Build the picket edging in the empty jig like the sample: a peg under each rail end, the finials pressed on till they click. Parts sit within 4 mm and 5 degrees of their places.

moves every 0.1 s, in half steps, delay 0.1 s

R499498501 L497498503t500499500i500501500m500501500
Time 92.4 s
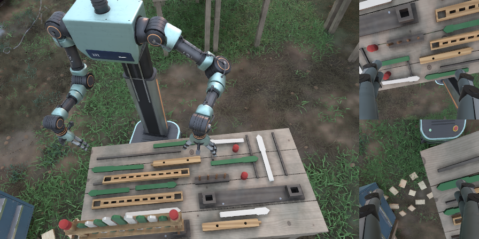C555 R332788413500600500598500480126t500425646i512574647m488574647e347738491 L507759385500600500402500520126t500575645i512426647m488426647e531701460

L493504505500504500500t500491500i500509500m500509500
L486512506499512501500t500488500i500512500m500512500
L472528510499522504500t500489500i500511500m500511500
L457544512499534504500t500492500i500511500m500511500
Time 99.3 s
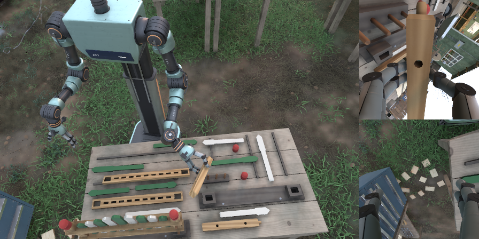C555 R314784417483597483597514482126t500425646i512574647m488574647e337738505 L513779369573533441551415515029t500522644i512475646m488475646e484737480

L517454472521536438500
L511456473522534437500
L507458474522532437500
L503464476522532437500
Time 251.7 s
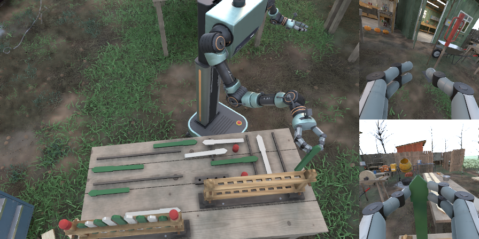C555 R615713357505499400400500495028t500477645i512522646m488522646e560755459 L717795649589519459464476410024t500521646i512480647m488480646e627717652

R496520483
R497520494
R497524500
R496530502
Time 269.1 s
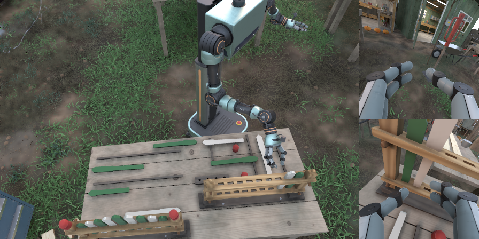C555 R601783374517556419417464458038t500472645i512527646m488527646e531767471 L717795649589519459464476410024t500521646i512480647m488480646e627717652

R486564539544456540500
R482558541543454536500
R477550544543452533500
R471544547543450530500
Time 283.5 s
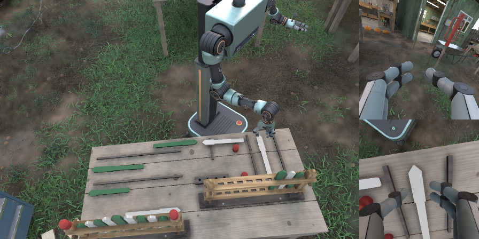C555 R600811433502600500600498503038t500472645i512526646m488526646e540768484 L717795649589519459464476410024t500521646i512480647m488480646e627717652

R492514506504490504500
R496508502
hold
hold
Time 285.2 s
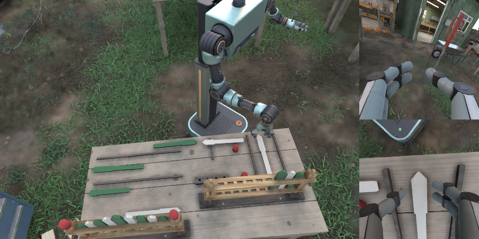C555 R599820434500600501600500507046t500468645i512531646m488531646e540768485 L717795649589519459464476410024t500521646i512480647m488480646e627717652

R497532500
R497522500
R499512499
R499506499
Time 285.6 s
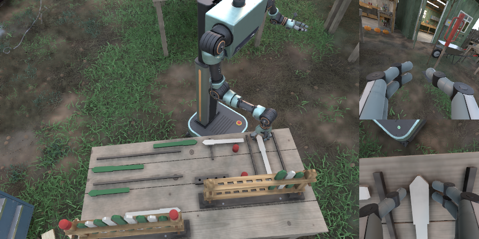C555 R600825434500600501600500507046t500468645i512531646m488531646e539768485 L717795649589519459464476410024t500521646i512480647m488480646e627717652

Ri500500501
Rt500499501m500501501
Ri500501501
Rt500503501i500497501m500497501
Rt500512500i500488500m500489500
hold
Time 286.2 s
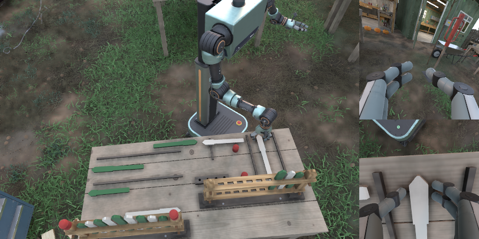C555 R600825434501600500600499507045t500468646i512530647m488530647e539768485 L717795649589519459464476410024t500521646i512480647m488480646e627717652

Rt500510497i500493498m500493498
Rt500518494i500487496m500487496
Rt500525490i500483494m500483494
Rt500523491
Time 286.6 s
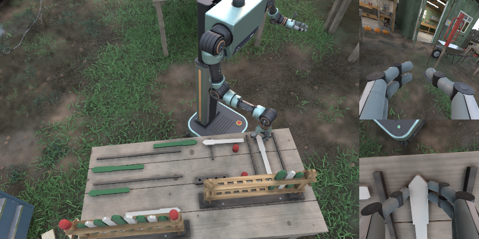C555 R600825434500600500600500507029t500476645i512522646m488522646e539768485 L717795649589519459464476410024t500521646i512480647m488480646e627717652

R497498500m500483494
R497490500
R497476500i500483494
R500464500499502499500
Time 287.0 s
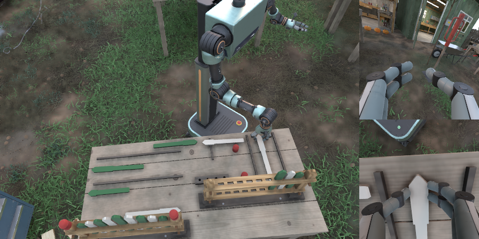C555 R599823434500600501600500507028t500477645i512522646m488522646e539768485 L717795649589519459464476410024t500521646i512480647m488480646e627717652

R505448494495514493500
R512434487492528488500
R517424472488544478500
R520422457483558471500
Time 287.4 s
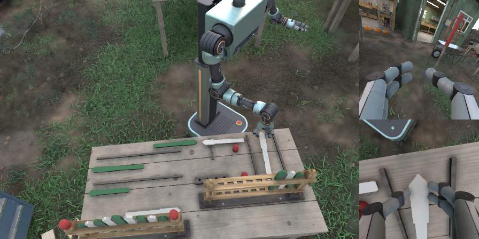C555 R602810431509599494599491488028t500477645i512522646m488522646e539768486 L717795649589519459464476410024t500521646i512480647m488480646e627717652

R517424448482564470500
R516420444483566468500
R514418440483566465500
R510416436483564463500
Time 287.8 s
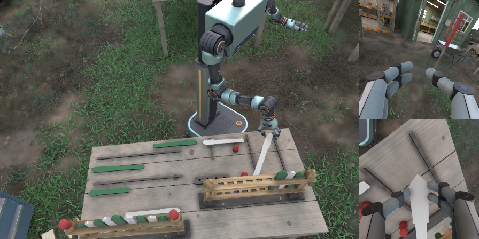C555 R606794419524594474579466449028t500477645i512522646m488522646e537768483 L717795649589519459464476410024t500521646i512480647m488480646e627717652

R505412435484564461500
R501410436487562458500
R497406435486560455500
R493406437486558455500
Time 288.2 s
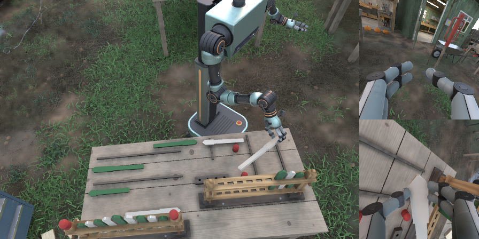C555 R607775405533581452537442427028t500477645i512522646m488522646e535768476 L717795649589519459464476410024t500521646i512480647m488480646e627717652

R490402437486558453500
R486400438486556450500
R481398440486554447500
R479398443486550447500
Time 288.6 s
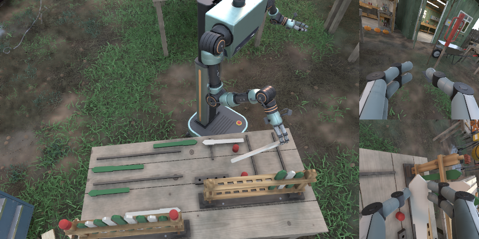C555 R605754392535563431483432429028t500477645i512522646m488522646e534766468 L717795649589519459464476410024t500521646i512480647m488480646e627717652

R475396445486548444500
R469396448486546444500
R463392448484544440500
R461392451483542439500
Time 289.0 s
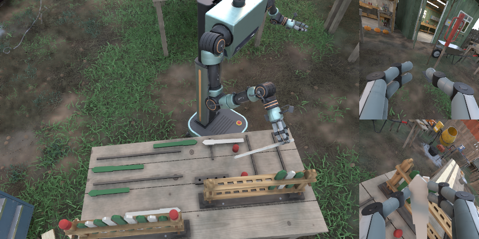C555 R599732380530541414436442449028t500477645i512522646m488522646e532763459 L717795649589519459464476410024t500521646i512480647m488480646e627717652

R455390454480540436500
R453396457480536439500
R450402460479532443500
R451412461479530446500
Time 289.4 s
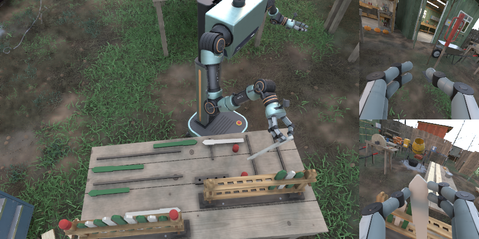C555 R590709371519517403407472477028t500477645i512522646m488522646e529758449 L717795649589519459464476410024t500521646i512480647m488480646e627717652

R456428465481524453500
R463450469484518464500
R473470473487512475500
R482486478494508486500
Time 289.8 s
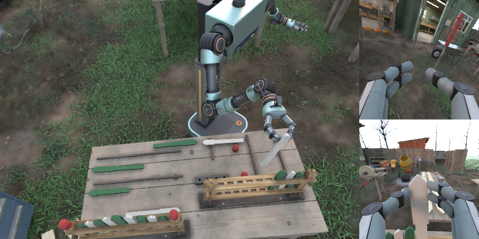C555 R582697364508501400400497492028t500477645i512522646m488522646e527754442 L717795649589519459464476410024t500521646i512480647m488480646e627717652

R492496488497504494500
R496498496
hold
hold
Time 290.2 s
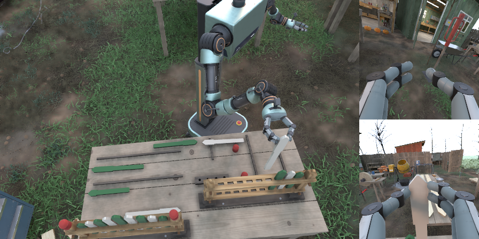C555 R582697362506500400400500494028t500477645i512522646m488522646e526753442 L717795649589519459464476410024t500521646i512480647m488480646e627717652

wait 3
R497500500
hold
R496500502
hold
hold
R496500486
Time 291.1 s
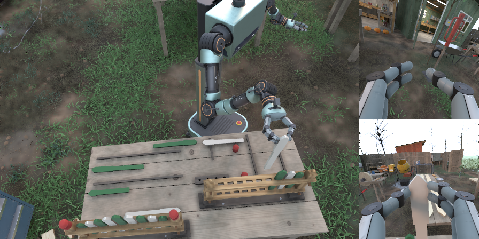C555 R582697363506500400400500494028t500477645i512522646m488522646e526753442 L717795649589519459464476410024t500521646i512480647m488480646e627717652

R497502473
R498504460500500497500
R501506455
R499510459
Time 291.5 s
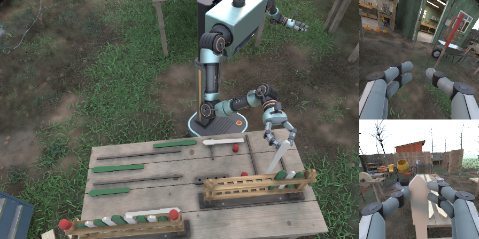C555 R582698355506500400400501494028t500477645i512522646m488522646e524751439 L717795649589519459464476410024t500521646i512480647m488480646e627717652

R500516470
R498520485
R497520497
R496526502
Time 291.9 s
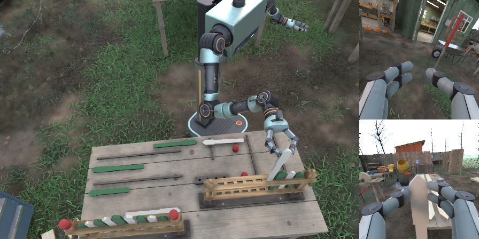C555 R582702351506500400400501494028t500477645i512522646m488522646e523751439 L717795649589519459464476410024t500521646i512480647m488480646e627717652

R497536500
R497556500
R497574500
R497590500
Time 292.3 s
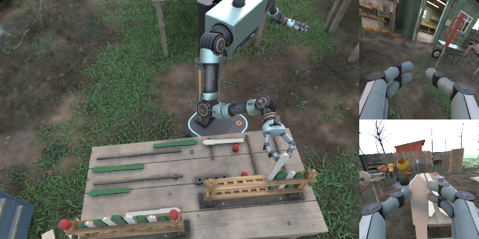C555 R582714351506500400400501494028t500477645i512522646m488522646e520754444 L717795649589519459464476410024t500521646i512480647m488480646e627717652

R497594500500502500500
R497588500
R497572500
R497550500
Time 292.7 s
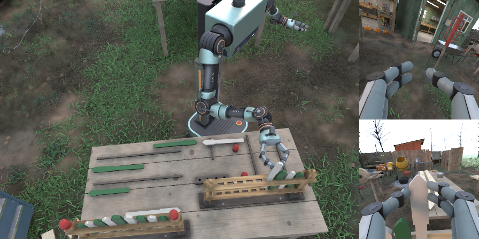C555 R582732351505500400400501495028t500477645i512522646m488522646e518759452 L717795649589519459464476410024t500521646i512480647m488480646e627717652

R497534500
R497526500
R497524500
R497530500
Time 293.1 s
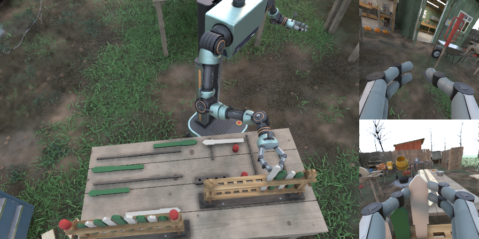C555 R582738351505500400400501495028t500477645i512522646m488522646e518761455 L717795649589519459464476410024t500521646i512480647m488480646e627717652

R497536500
R497530500
R497518500
hold
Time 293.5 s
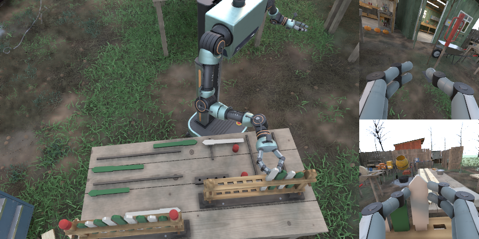C555 R582745351505500400400501495028t500477645i512522646m488522646e518762457 L717795649589519459464476410024t500521646i512480647m488480646e627717652

hold
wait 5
Rt500511497i500491498m500491498 Lt500508500i500491500m500492500
Rt500501500i500499500m500499500 Lt500512500i500488500m500489500
Rt500499500i500501500m500501500 Lt500510500m500490500
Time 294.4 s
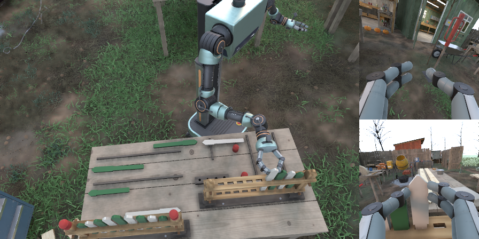C555 R582745351505500400400501495029t500476645i512522646m488522646e518762457 L717795649589519459464476410031t500525646i512476647m488476646e627717652

R499498499t500498500i500502500m500502500
hold
R497498500
R496498504 L497498497496498499500
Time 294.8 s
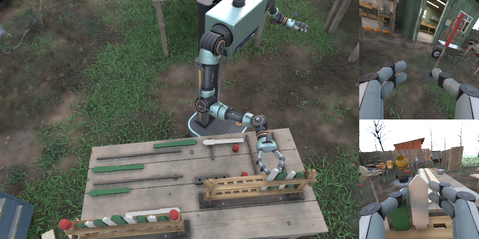C555 R582745351505500400400501495034t500474645i512524646m488524646e518762457 L717795649589519459464476410047t500532646i512468647m488469646e627717652

R496498510 L497496494488492495500
R497498519 L497494492480486490500
R496496529 L496494486468480485500
R495496541501498499500i500502500m500501500 L493496481458474481500
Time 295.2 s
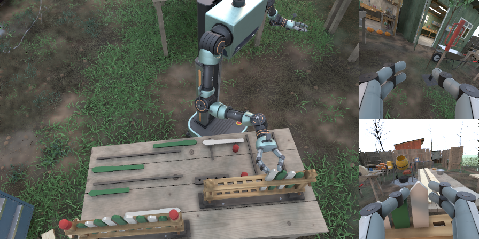C555 R582744353505500400400501495034t500474645i512524646m488525646e518762459 L717794648592513463468470410047t500533646i512468647m488469646e625719651

R496498553t500499500m500502500 L493498475448468477500
R496512567506492500500i500502500 L493500472443466473500
R500532581511480502500t500498500 L493502466441464473500
R502550596519470503500 L491506462439464475500
